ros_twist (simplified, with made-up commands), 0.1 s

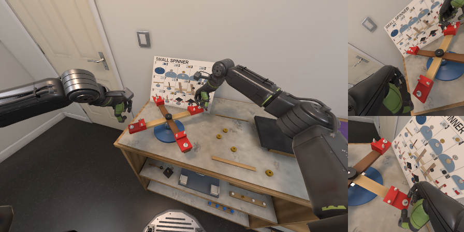R 592 -110 123, -34 -1 -94, 87 38 -31, 18, tips 17 25 106, 17 72 107, 6 43 74, -10 41 65, -22 40 59. L 449 221 179, 0 0 -100, -100 6 0, 15, tips 17 -25 106, 17 -68 108, 6 -43 74, -9 -40 66, -21 -39 59. Base. Head 3 44. Camera 106 5 518, 72 4 -69, 5 -100 0

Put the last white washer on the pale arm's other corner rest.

right_twist: {linear: {x: -0.003, y: -0.003, z: 0.101}, angular: {x: 0.00, y: 0.00, z: 0.00}}
right_gripper: {position: 0.017}
right_thumb: {thumb_x: 0.000, thumb_y: 0.000, thumb_z: 0.000}
right_index: {index_x: 0.000, index_y: -0.011, index_z: -0.001}
right_middle: {middle_x: 0.000, middle_y: 0.000, middle_z: 0.000}
right_ring: {ring_x: 0.000, ring_y: 0.000, ring_z: 0.000}
right_little: {little_x: -0.002, little_y: -0.010, little_z: 0.009}
left_twist: {linear: {x: 0.000, y: 0.000, z: 0.000}, angular: {x: 0.00, y: 0.00, z: 0.00}}
left_gripper: {position: 0.016}
left_thumb: {thumb_x: 0.000, thumb_y: 0.000, thumb_z: 0.000}
left_index: {index_x: 0.000, index_y: 0.000, index_z: 0.000}
left_middle: {middle_x: 0.000, middle_y: 0.000, middle_z: 0.000}
left_ring: {ring_x: 0.000, ring_y: 0.000, ring_z: 0.000}
left_little: {little_x: 0.000, little_y: 0.000, little_z: 0.000}
cmd_vel: {linear: {x: 0.000, y: 0.000}, angular: {z: 0.00}}
head: {pan: 0.00, tilt: 0.00}
